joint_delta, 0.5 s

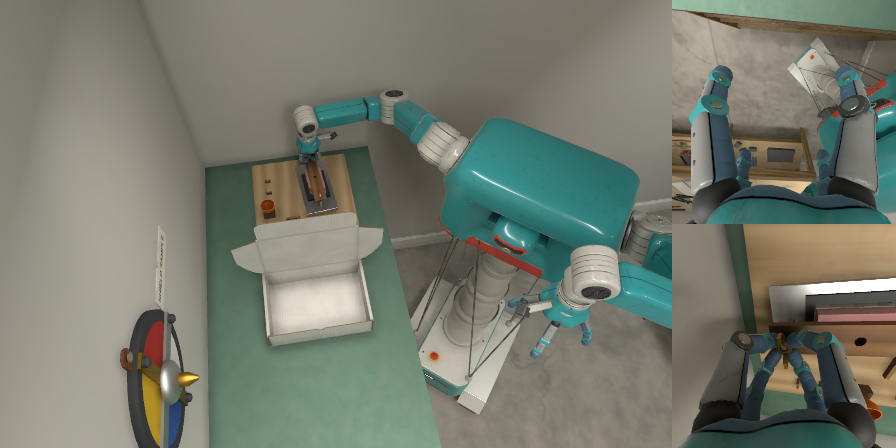R joints -47 47 53 96 58 -96 -37, 10 -730 956, -10 -9 -99, 99 -7 -10, 14, tips 0 -14 121, 14 0 121, 0 13 121, -13 0 121. L joints 117 47 -65 81 -59 113 -20, 400 122 1387, 0 0 -100, 0 -100 0, 126, tips 0 73 123, 73 0 123, 0 -73 123, -73 0 123. Torso joints 556. Base. Camera 901 -24 2310, -44 -30 -85, -53 85 -2

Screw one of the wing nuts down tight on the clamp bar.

R541513505447499440873486t500503498i495500498m502495498r505500497 L501499500498500501500500 B500500500
